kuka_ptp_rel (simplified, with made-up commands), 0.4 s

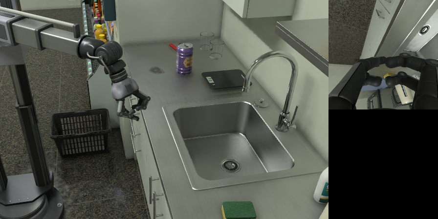R joints -49 109 153 0 -65 -64, 601 641 158, 28 31 -91, -42 89 18, 0, tips 0 0 147, 18 11 108, -18 11 109, -18 -11 109. Torso joints 961. Camera 1666 503 908, -81 18 -56, 21 98 1

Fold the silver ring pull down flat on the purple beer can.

PTP_REL {A1 -6.49, A2 -17.3, A3 -18.3, A4 -0.26, A5 6.90, A6 -4.05}
SET_torso({t1 -1.8})
